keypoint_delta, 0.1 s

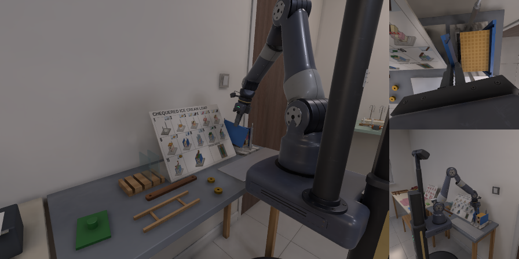R 229 222 974, -21 96 16, 58 -1 81, 7. Base. Camera 385, 0 25 97, 100 0 0

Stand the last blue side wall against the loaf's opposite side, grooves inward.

R499504500505499509497499498 B500500500
